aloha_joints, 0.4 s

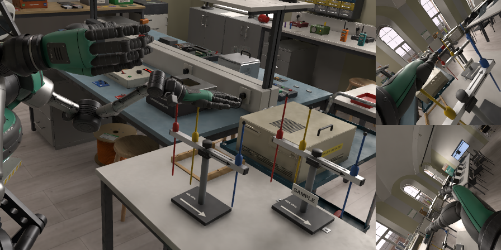R joints 61 40 -7 137 25 -85 123, 438 -200 682, 76 63 16, 62 -77 10, 96, tips 15 -12 123, 21 106 124, 4 106 125, -13 107 122, -28 104 102. L joints 42 31 -20 104 6 -76 36, 632 273 313, 45 13 -88, -85 -23 -47, 29, tips 56 -104 74, 27 -142 99, 5 -153 102, -17 -144 98, -40 -122 85. Torso joints 332. Base. Camera 558 -868 822, 0 91 -42, 100 4 7
[0.734, 0.545, -0.357, 1.810, 0.102, -1.322, 0.636, 0.30, 0.056, -0.104, 0.074, 0.027, -0.142, 0.099, 0.005, -0.153, 0.102, -0.017, -0.144, 0.098, -0.040, -0.122, 0.085, 1.072, 0.690, -0.125, 2.393, 0.433, -1.483, 2.150, 1.00, 0.015, -0.012, 0.123, 0.021, 0.106, 0.124, 0.004, 0.106, 0.125, -0.013, 0.107, 0.122, -0.028, 0.104, 0.102, 0.332, 0.000, 0.000, 0.000]

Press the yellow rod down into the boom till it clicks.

[0.694, 0.544, -0.362, 1.775, 0.079, -1.250, 0.657, 0.30, 0.056, -0.103, 0.075, 0.027, -0.144, 0.096, 0.005, -0.153, 0.102, -0.017, -0.144, 0.098, -0.040, -0.122, 0.085, 1.082, 0.683, -0.146, 2.377, 0.421, -1.477, 2.151, 1.00, 0.015, -0.012, 0.123, 0.021, 0.106, 0.124, 0.004, 0.106, 0.125, -0.013, 0.107, 0.122, -0.028, 0.104, 0.102, 0.331, 0.000, 0.000, 0.000]
